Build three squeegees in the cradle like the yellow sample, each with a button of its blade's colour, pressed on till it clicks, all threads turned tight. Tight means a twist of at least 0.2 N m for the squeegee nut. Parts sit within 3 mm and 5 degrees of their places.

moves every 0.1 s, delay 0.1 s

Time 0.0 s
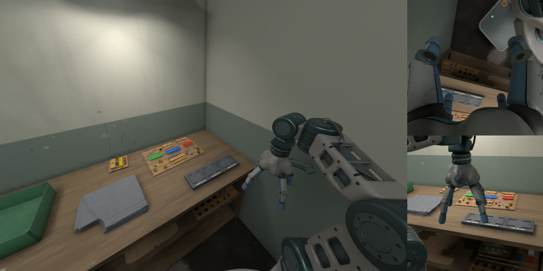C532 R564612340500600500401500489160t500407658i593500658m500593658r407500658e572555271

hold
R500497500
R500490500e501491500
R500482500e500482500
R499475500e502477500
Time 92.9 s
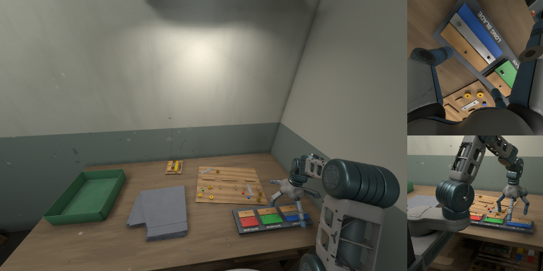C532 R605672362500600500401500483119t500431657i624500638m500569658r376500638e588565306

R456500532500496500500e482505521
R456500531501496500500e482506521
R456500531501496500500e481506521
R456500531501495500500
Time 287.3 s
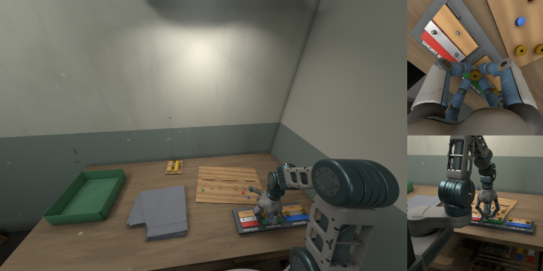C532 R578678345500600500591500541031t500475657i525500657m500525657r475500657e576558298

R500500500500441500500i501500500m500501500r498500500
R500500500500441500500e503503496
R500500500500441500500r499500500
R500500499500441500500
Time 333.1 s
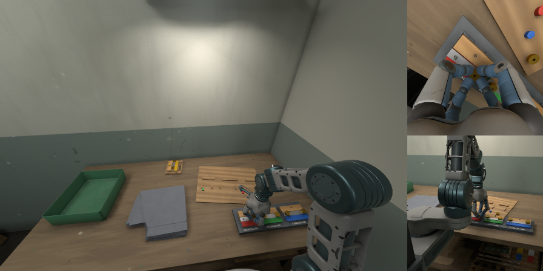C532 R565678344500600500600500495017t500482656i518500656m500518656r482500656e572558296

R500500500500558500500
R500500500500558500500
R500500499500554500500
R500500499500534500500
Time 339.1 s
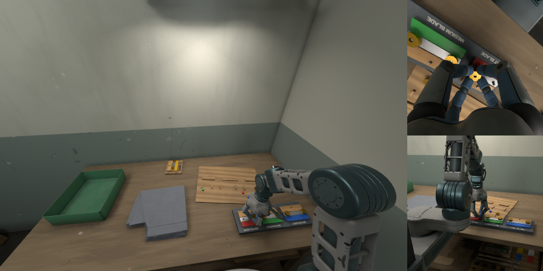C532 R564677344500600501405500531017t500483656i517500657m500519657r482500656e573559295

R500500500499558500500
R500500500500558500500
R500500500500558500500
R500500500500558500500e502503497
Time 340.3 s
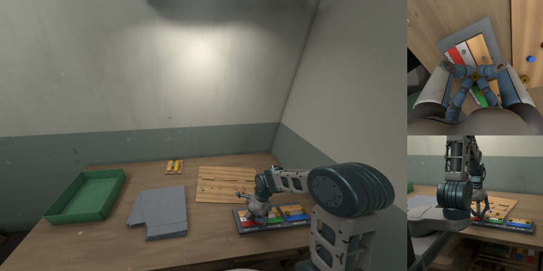C532 R564677343500600500593500536017t500483656i517500657m500518657r482500656e573559295

R500500500500558500500
R500500500500558500500
R500500500500558500500
R500500500500558500500
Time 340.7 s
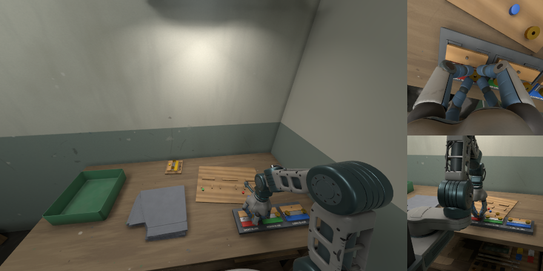C532 R565677343500600500588500453017t500483656i517500657m500518657r482500656e572559296

R500499500500554500500
R500499500500534500500t500517491i472501482r529501482
R500500500500513500500
Rt500514493i475501485m500473484r526501485
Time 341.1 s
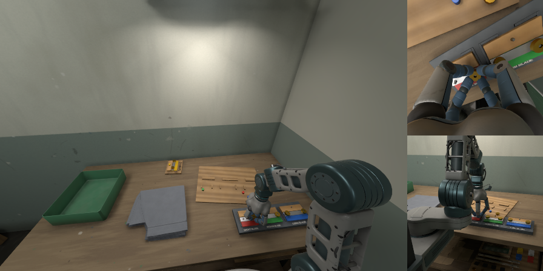C532 R564677343500600499535500406017t500483656i517500657m500518657r482500656e572558297

Rt500511495i480501489m500478488r521501489
Ri480501489r521501489
R500499500500499500500t500506497i489501495m500489494r511501494
R500499500500497500500t500501500i499500500m500499500r501500500
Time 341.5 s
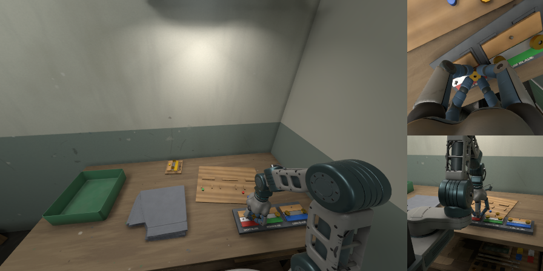C532 R564677343500600499534500406017t500482656i518500657m500519657r481500657e572558297

R500499500500492500500t500498500i502500500m500502500r498500500
R500499500500485500500t500496500i504500500m500504500r496500500
R500499500500471500500t500494499i506500499m500505499r495500499
R500500500501455500500t500494500i507500500m500506500r494500500
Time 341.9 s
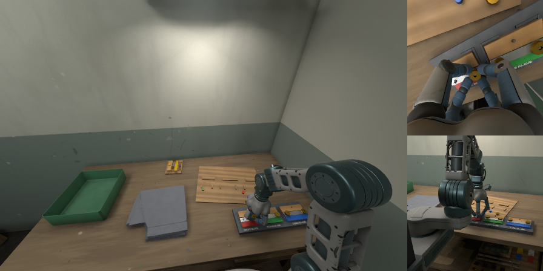C532 R564677344500600500550500413024t500479657i521500657m500522657r478500657e572558296

R500500500500445500500i505500500m500504500r496500500
R500500500500442500500t500498501
R500500500500441500500
R500500500500441500500
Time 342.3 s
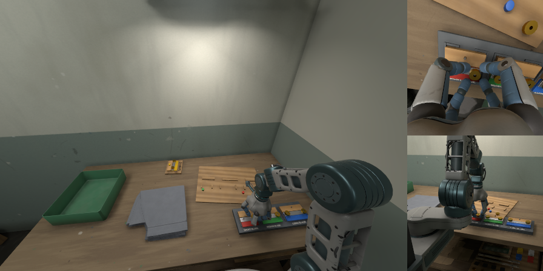C532 R564677344500600500597500475034t500474657i527500657m500526657r474500657e572558296

R500500500500441500500
R500500500500441500500
R500500500500441500500
R500500500500441500500e502504497
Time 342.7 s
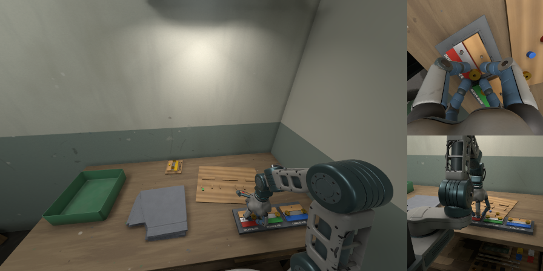C532 R564677343500600500587500549034t500474657i527500657m500526657r474500657e572558296

R500500500500441500500
R500500499500441500500
R500500500500441500500
R500500500500441500500
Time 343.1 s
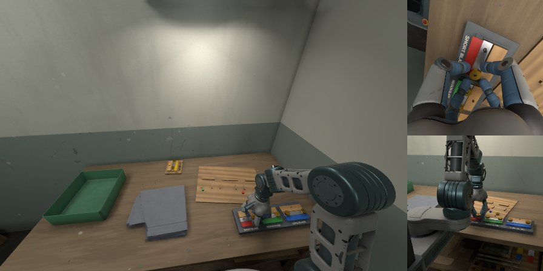C532 R564677343500600500508500600034t500474657i527500657m500526657r474500657e573559295

R500500500500441500500
R500500500500441499500
R500500500500441499500
R500500500500441500500
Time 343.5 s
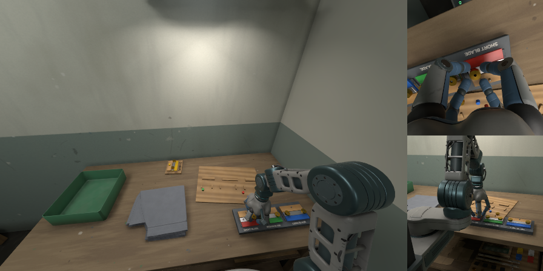C532 R565677343500600500429500571034t500474657i527500657m500526657r474500657e573558295

R500500500500441500500
R500500501500441500500
R500500500500441500500
R500500500500441500500e501501497
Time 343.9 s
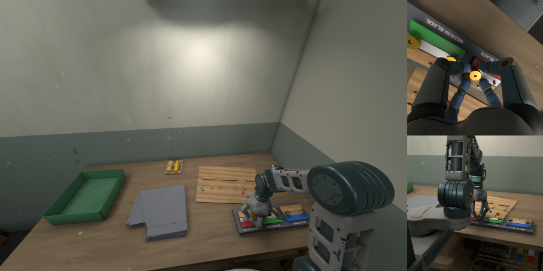C532 R565677344500600500400500491034t500474657i527500657m500526657r474500657e573558296

R500500500500441500500
R500499499500441500500
R499499501500441500500
R500500500501441500500
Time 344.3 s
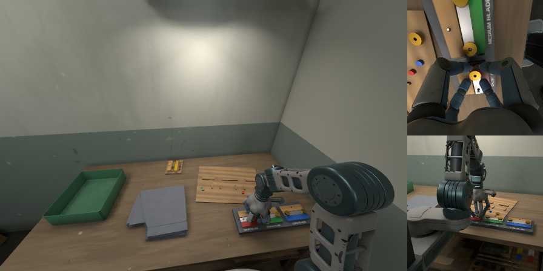C532 R565677343500600499434499425034t500474657i527500657m500526657r474500657e573559296

R500500500501454500500
R500500500500477500500
R500500500
hold
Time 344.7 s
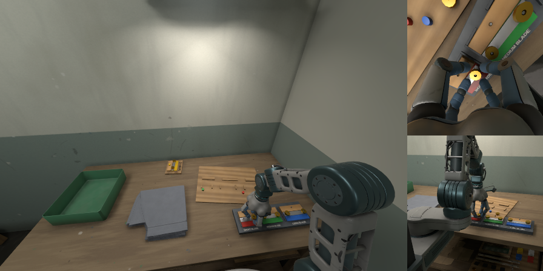C532 R564677344500600500492500400034t500474657i527500657m500526657r474500657e573559296

hold
R500500499500501500500t500505500i496500500m500496500r504500500
R500500499500503500500
R500500500500506500500t500505500i496500500
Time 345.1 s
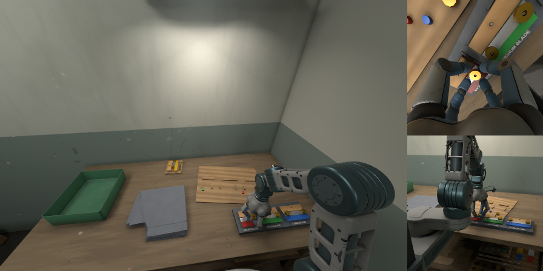C532 R564677343500600500490500401028t500477657i524500657m500524657r476500657e573559295

R500500500500510500500t500505500i496500500m500496500r504500500
R500500500500517500500t500505500i496500500m500496500r504500500
R500500500500526500500t500503500i496500500m500496500
R500500500500539500500t500499499i496500500m500499500r504500500e501503498
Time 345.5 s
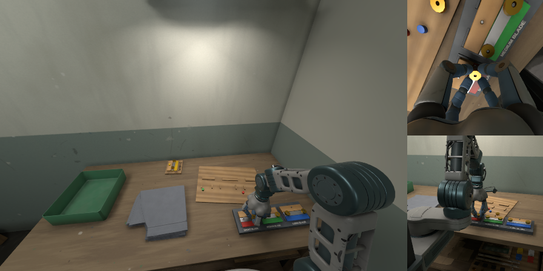C532 R565677343500600500465500406021t500481658i520500657m500521657r480500657e573558296

R500500500500551500500t500499499i498500500m500501500r499500500
R500500499500557500500t500509496i489500495m500488495r510500495
R500501500500558500500t500517492i479500488m500477488r522500488
R500500500500558500500t500522488i471500481m500470481r531500481
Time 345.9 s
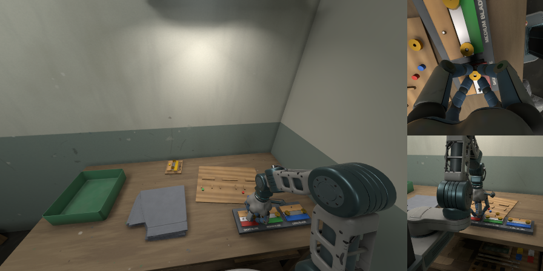C532 R565677343500600500409500459018t500482657i518500657m500519657r481500657e573559295

R500500500500558500500
R500500500499558500500t500520489m500471482r529500482
R500500501500558500500
R500500501500558500500
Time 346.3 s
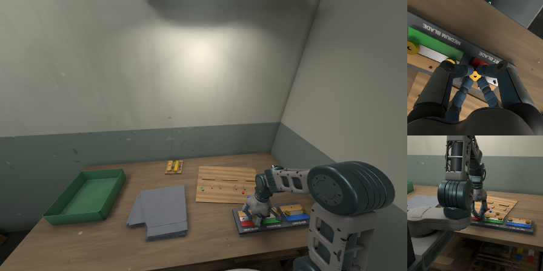C532 R565677343500600500409500541017t500483656i518500656m500519657r481500657e573558296

R500500500500559500500e501502498
R500500500500558500500
R500499500500558500500
R500500500500558501500
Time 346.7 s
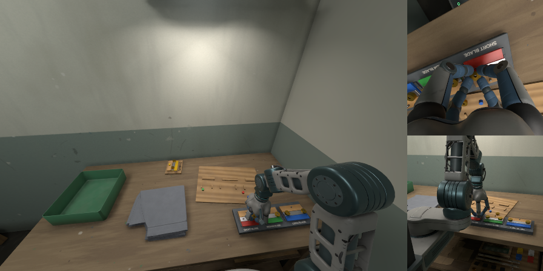C532 R564677343500600500471500596017t500483656i517500656m500519657r481500657e573559296

R500500500500558501500
R500500499500558500500
R500500500500558500500
R501500500500558500500
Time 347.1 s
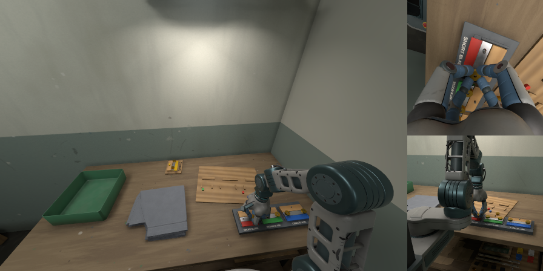C532 R565677343500600500553500584017t500483656i518500656m500519657r481500657e573558296

R501500500500558500500
R500500500500559500500e501502498
R500500500500559500500
R501500500500558500500
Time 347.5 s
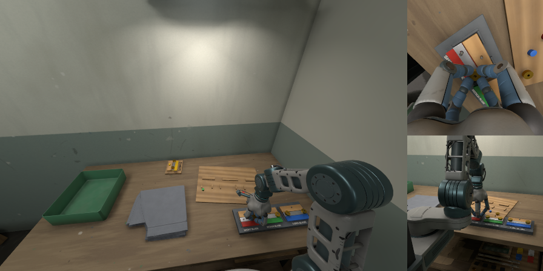C531 R564677343500600500599500515017t500483656i518500656m500519657r481500657e572559296

R500500500500558500500
R500500500500558500500
R500500500500558500500
R500500500500558500500
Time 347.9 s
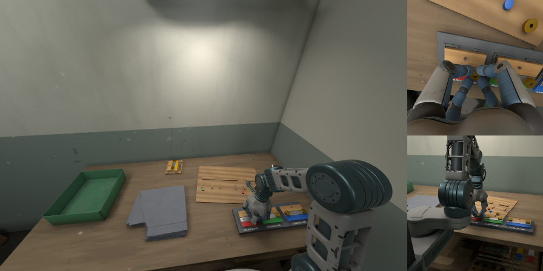C532 R564678343500600500576500435017t500483656i517500656m500519657r481500657e572558297

R500500500500554500500
R500500499500534500500
R500500499500513499500t500519490m499471482r529500481
hold
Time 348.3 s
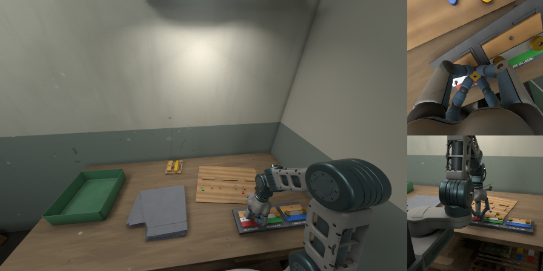C532 R565678343500600500534500406017t500483656i517500656m500519657r481500657e572558297

hold
R500500500500498500500t500515493i479500487m499478487r522500487
R500499500500495500500t500505498i492500496m500492496r508500496
R500499500500488500500t500499500i501500500m500501500r499500500
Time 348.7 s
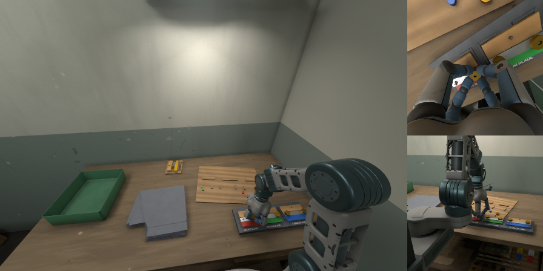C532 R565678343500600500535500406017t500482657i518500656m500519657r481500656e572558297

R500499500500479500500t500497500i503500500m500503500r497500500
R500500500500463500500t500495500i505500500m500505500r495500500
R500500500500449500500t500493500i506500500m500506500r494500500e502503497
R500500500500442500500
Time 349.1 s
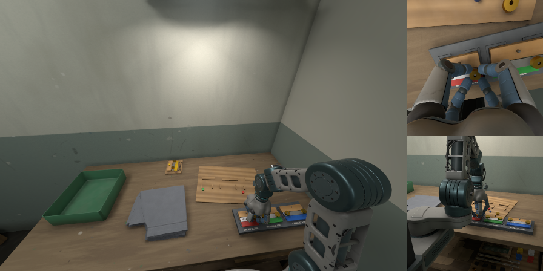C532 R565677343500600500577500437028t500477657i523500657m500524657r476500657e572558296

R500499499500441500500t500497500
R500500500500441500500
R500500500500441500500
R500500500500441500500
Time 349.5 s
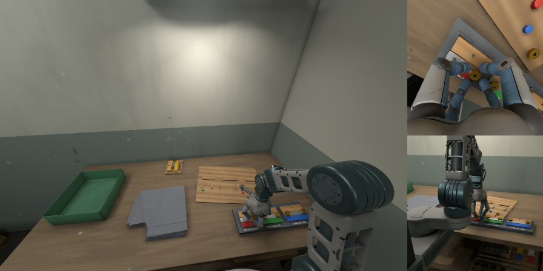C532 R565677343500600500600500507034t500474657i526500657m500526657r474500657e573558296

R500500500500441500500
R500500500500441500500i501500500
R500500500500441500500
R500500500500441500500
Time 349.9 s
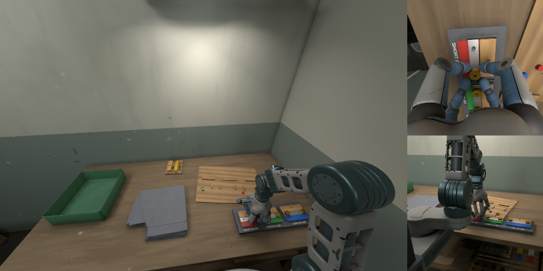C532 R565677343500600501550500587034t500474657i526500657m500527657r473500657e573558296

R500500500500441499500e500502499
R500500500500441499500
R500500500500441500500
R500500501500441500500
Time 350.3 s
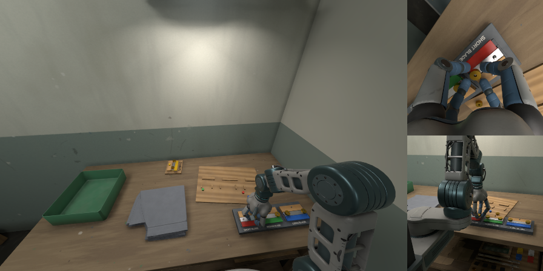C532 R565677343500600500466499594034t500474657i527500657m500527657r473500657e573558296

R500500500500441500500
R500500500500441499500
R500500500500441499500
R500500500500441500500e501503499
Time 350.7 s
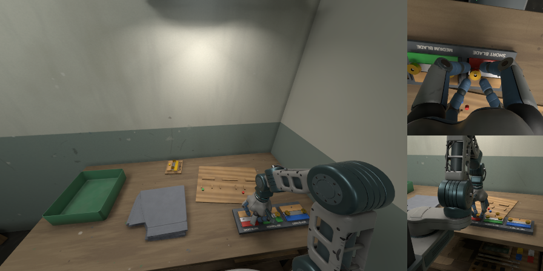C532 R565677343500600500406500534034t500474657i527500657m500527657r473500657e573558296

R500500500500441500500
R500499500500441500500
R499500500500441500500
R500500500500441500500
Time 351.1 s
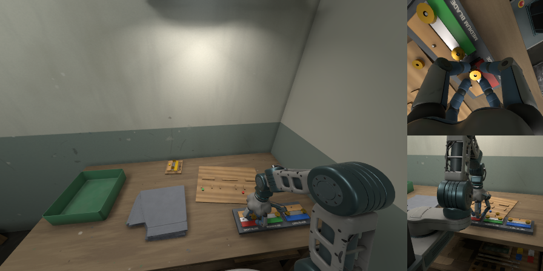C532 R565677343500600500413499450034t500474657i527500657m500527657r473500657e573559295

R500500499500441500500
R500500500500441500500
R500500500500445500500
R500500500501465500500
